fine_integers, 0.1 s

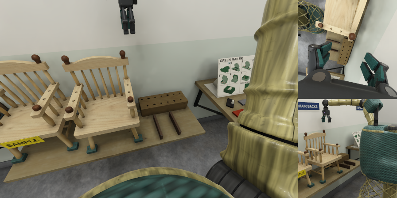R 749 -198 652, 1 0 -100, 99 -17 0, 92. Base. Head -24 43. Camera 126 -34 779, 67 -29 -68, -40 -92 0
74874,-19834,65181,24026,20225,94,9201,0,0,0,-4148,7495

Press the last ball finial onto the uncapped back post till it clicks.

74848,-19966,65151,24013,20213,-27,11200,-5,1,-5,-4133,7494
